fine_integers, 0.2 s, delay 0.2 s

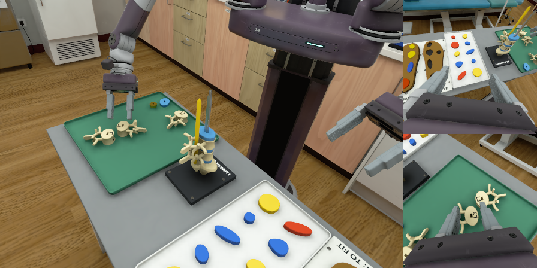R 478 -349 73, 51 38 -77, 60 -80 0, 46. L 401 243 217, 60 -46 -66, -64 -77 -5, 94. Base. Camera 875 191 532, -66 -41 -63, -57 82 6
47824,-34935,7323,-26259,-8675,-9513,4619,40079,24265,21660,24928,-9257,11628,9400,0,0,0

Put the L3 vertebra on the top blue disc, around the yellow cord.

47617,-34918,3969,-26244,-8711,-9518,4618,40096,24231,21654,24923,-9257,11639,9400,-3,-9,-1
